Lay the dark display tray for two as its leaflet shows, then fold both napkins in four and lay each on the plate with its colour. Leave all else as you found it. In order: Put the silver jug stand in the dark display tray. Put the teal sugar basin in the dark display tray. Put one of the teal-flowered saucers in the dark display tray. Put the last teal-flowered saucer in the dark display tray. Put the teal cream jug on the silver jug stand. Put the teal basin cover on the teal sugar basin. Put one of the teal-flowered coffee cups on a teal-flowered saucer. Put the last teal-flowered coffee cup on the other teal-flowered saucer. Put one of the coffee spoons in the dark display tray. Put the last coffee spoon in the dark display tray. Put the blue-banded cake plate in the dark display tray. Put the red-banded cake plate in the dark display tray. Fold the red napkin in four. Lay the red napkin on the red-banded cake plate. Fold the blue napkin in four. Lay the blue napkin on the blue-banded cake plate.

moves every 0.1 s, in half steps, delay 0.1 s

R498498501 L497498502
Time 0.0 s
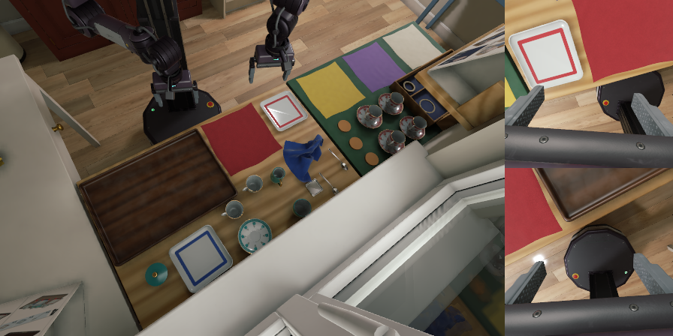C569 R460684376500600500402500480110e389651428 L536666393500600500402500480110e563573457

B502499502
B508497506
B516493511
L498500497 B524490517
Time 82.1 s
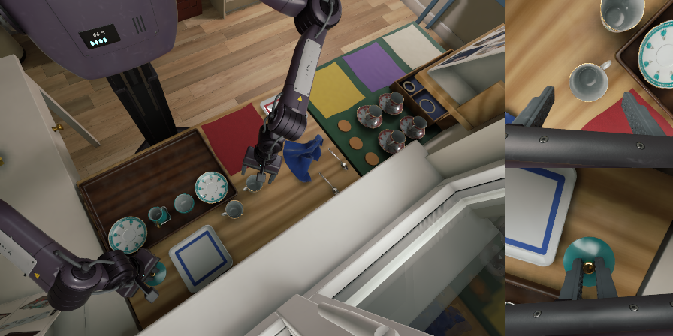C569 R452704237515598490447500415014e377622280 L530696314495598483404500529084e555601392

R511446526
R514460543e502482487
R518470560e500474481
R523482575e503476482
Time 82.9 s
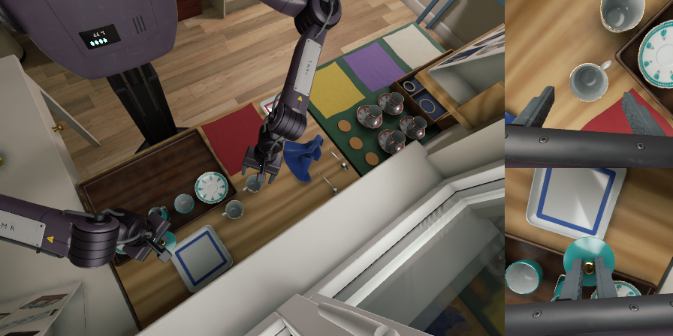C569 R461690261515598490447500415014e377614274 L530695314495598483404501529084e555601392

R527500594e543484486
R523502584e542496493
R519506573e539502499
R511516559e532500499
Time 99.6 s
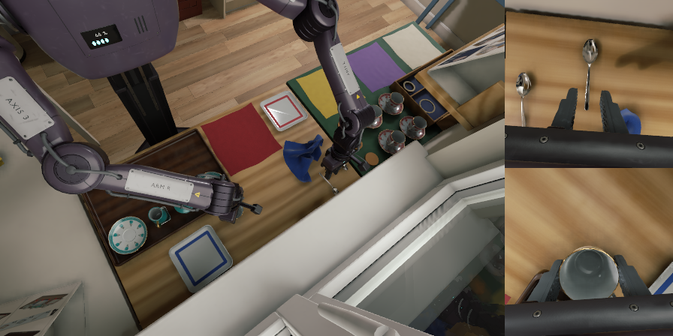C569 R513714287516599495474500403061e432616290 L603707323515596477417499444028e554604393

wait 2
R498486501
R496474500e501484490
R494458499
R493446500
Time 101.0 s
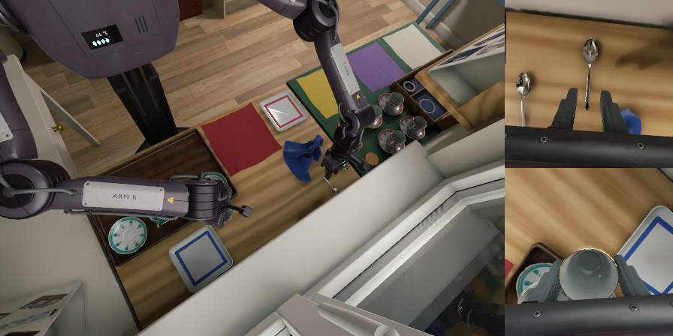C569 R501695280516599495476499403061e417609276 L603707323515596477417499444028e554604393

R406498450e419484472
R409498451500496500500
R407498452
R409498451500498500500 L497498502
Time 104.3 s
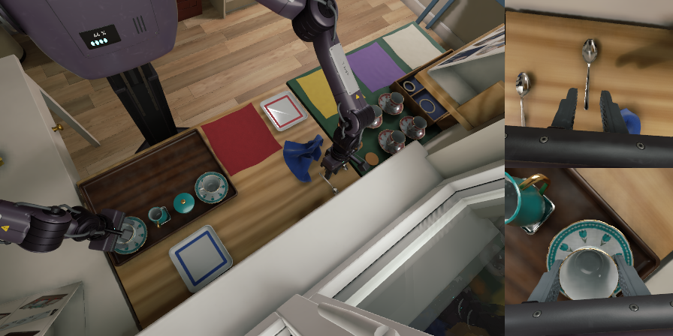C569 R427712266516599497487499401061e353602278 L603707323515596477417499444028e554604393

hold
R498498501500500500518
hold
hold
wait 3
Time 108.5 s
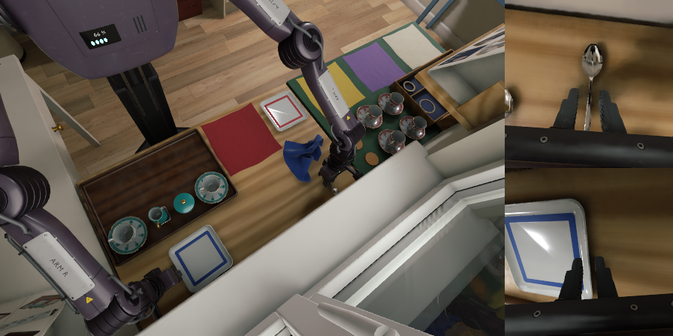C569 R468714235525595518423531445015e410611275 L605721319516596478418500443025e546612377

R494494509 L493494504
hold
L493496504
hold
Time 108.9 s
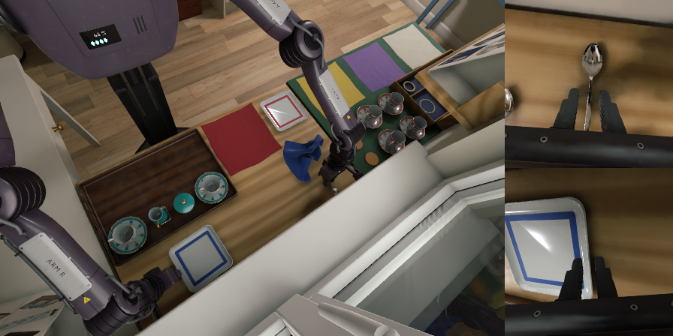C569 R468713236525595518423531445015e408611274 L605720319516596478418500443025e547612378

hold
L495496503500500500475
hold
hold
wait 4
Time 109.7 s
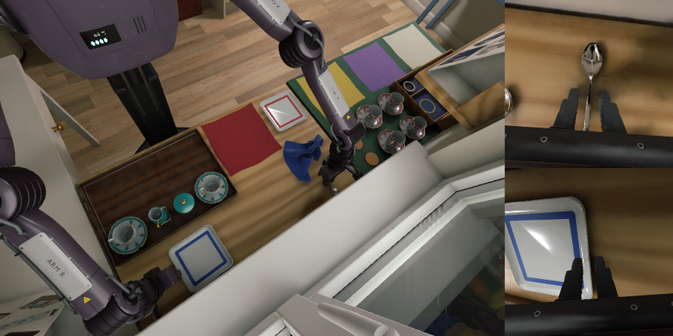C569 R468713236525595518423531445015e408611274 L605721319515596478418500443025e547612378

hold
hold
hold
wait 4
Le490514495
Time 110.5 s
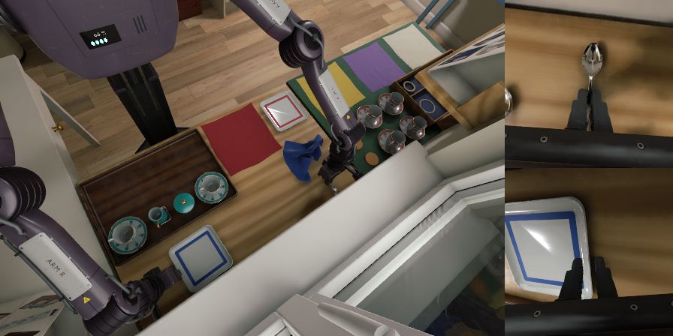C569 R468713236525595518423531445015e408611274 L605721319515596478418500443005e547612378

hold
L493496504e486516492
Le485516491
hold
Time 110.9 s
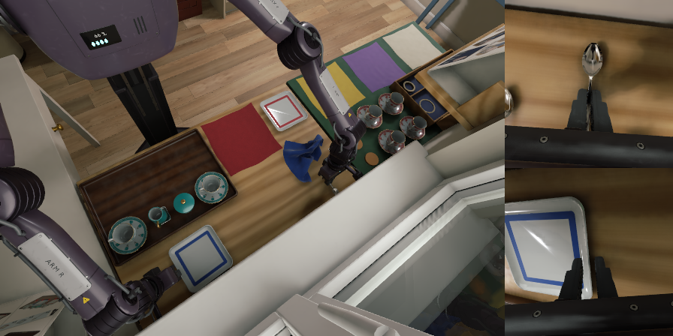C569 R468713236525595518423531445015e408611274 L605720319516596477418500443005e546615379

Le490510495
hold
Le489514497
hold
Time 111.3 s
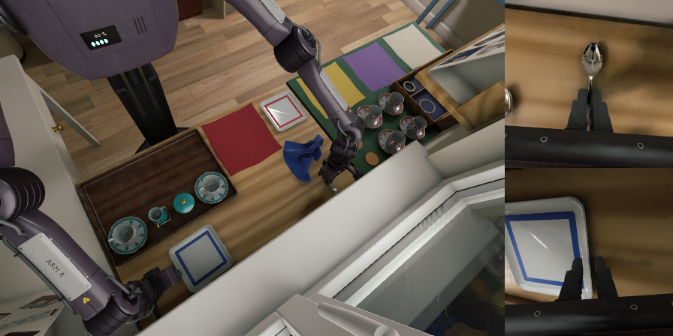C569 R468713236525595518423531445015e408612274 L605721320515596478418500443005e545618380

Le486516499
hold
Le487516501
Le485520502
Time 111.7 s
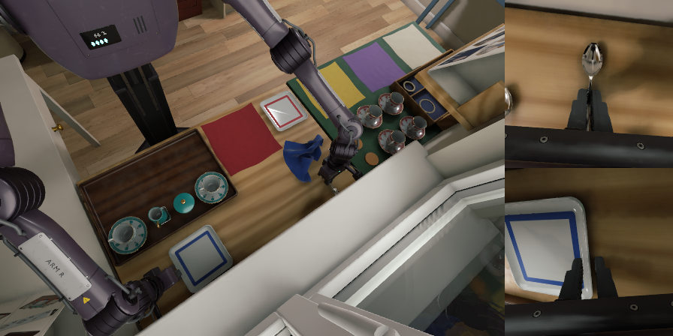C569 R468713236525595518423531445015e408611274 L605721320515596478418500443005e542621381

Le483520499
Le483516496
L497496502e481516495
Le478518495
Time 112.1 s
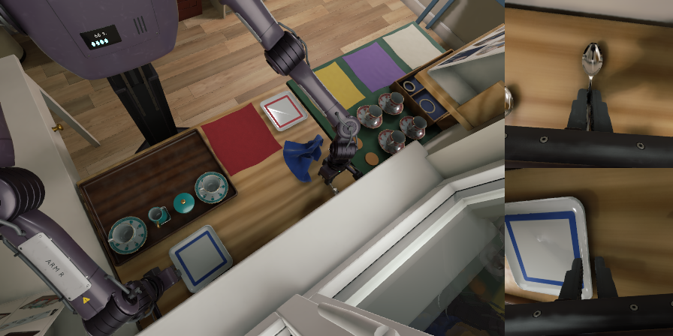C569 R468713236525595518423531445015e408611274 L605721320515596478418500443005e539626383

Le481516493
Le481516493
Le479516489
Le478514488
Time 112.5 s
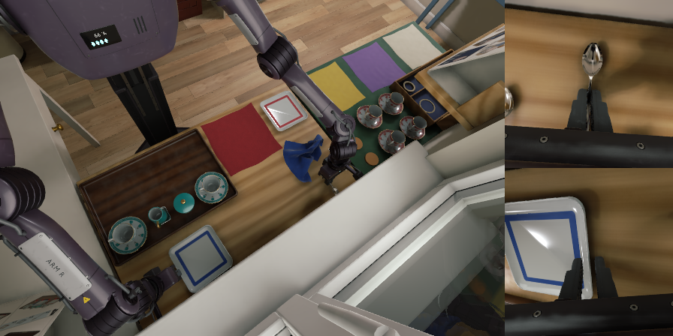C569 R468713236525595518423531445015e408612274 L605721320515596478418500443005e535631383

Le477512486
L497494502e478512483
L497486502e482508490
L495474503e489508502
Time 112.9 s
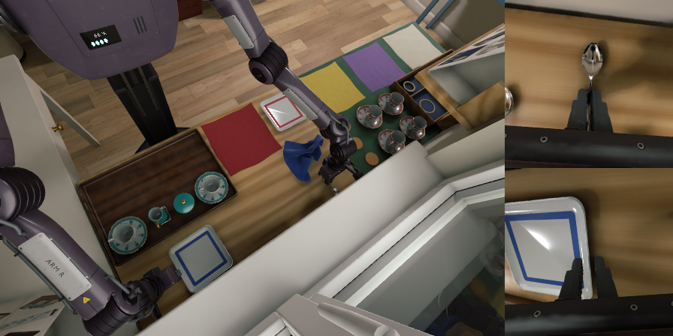C569 R468713236525595518423531445015e408611274 L605720320515596477418500443005e529635382

L494456506e492510510
L494442509e487510510
L491434508e487508506
L486436508
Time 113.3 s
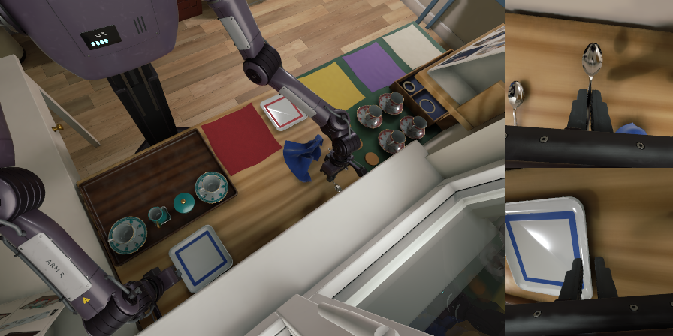C569 R468713236525595518423531445015e408611274 L604712321516596478418500443005e525639384

L479446508
L467454511
L443468518
L422478527
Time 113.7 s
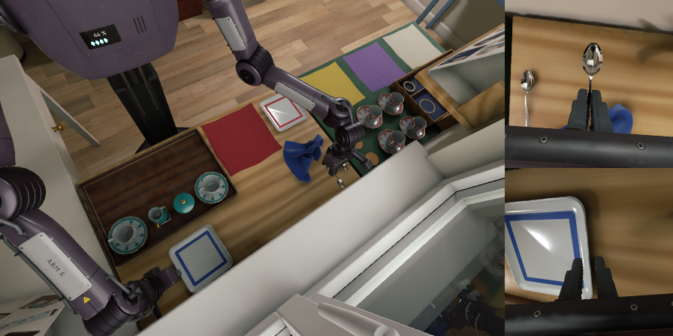C569 R468713236525595518423531445015e408611274 L600700322516596477418500443005e519642386

L406488530
L398492532500502500500
L393496533
L393498533
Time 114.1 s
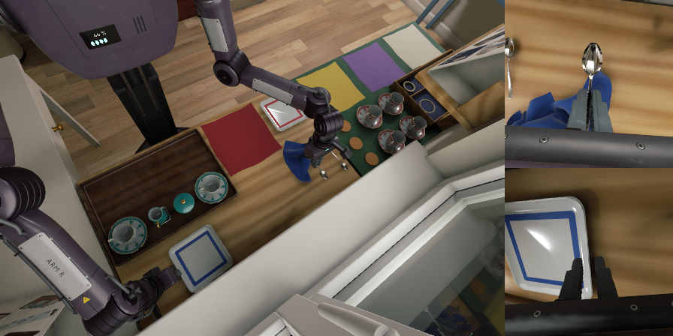C569 R468713236525595518423531445015e408611274 L581697329516596477418500443005e501650390

L395498532
L394496530
L395496532498502501500
L393498533
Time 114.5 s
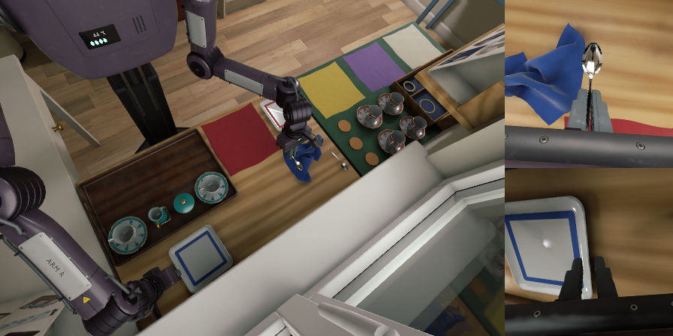C569 R467713236525595518423531445015e408611274 L559696336516596478418501443005e480652398

L393498533500502500500
L395498532
L397498523
L397500512499502503500
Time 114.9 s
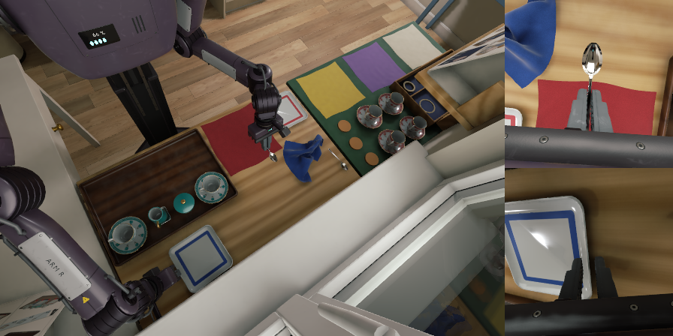C569 R467713236526595518423531445015e409611274 L536695343516596477417501444005e467648418

L395504497
L393506486498502501500
L391508480
L392508477
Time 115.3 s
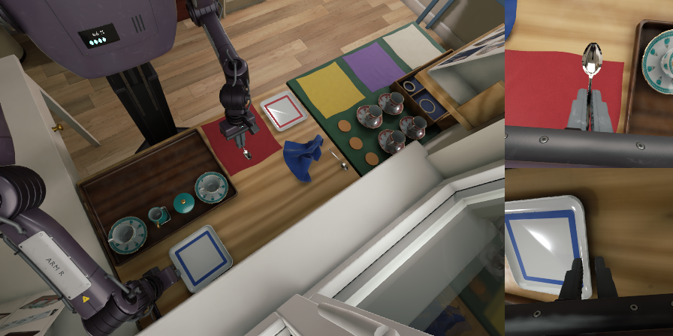C569 R467713236526595518423531445015e409611274 L513695343516596477417501445005e483640442

R499498503 L395510478
L395510478
L397508477
L395506475
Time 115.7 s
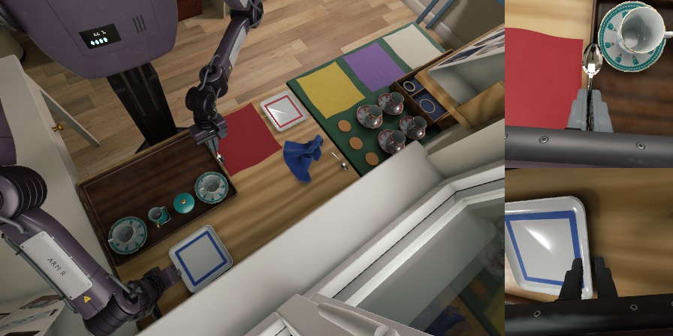C569 R468713236525595518423531445015e409611274 L490697338516596477417500445005e516637433

L393506474
L393506474
L395506475
L398506476
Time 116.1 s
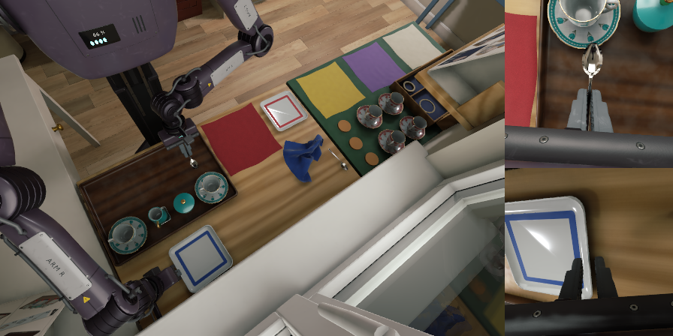C569 R468713236526595518423531445015e409611274 L467699332516596477416500445005e521642410

L415514480
L438522484
L457532487
L468538487
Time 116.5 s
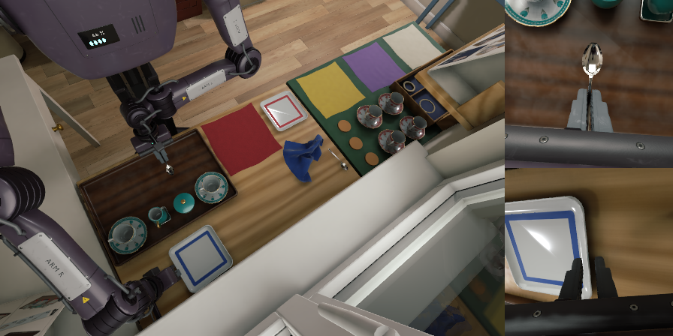C569 R467713236526595518423531445015e409611274 L448702328516596477416501445005e512647395

L477544489
L479548489
L485542491
L488530496
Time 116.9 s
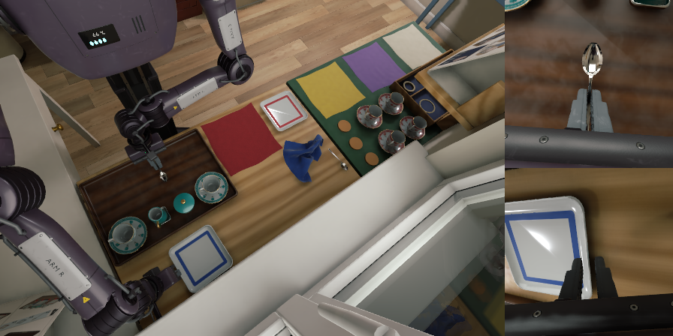C569 R467713236526595518423531445015e409611274 L442712324516596477416500445005e506649390

L493516500
L498504501
hold
hold
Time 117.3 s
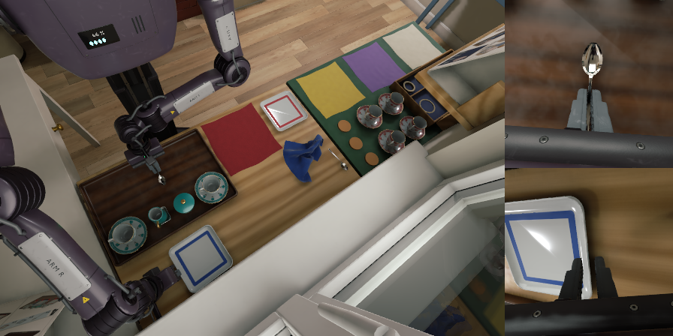C569 R467713236526595518423531445015e409611274 L440717323515596477416500445005e504649388

hold
hold
L501500502
L506502501
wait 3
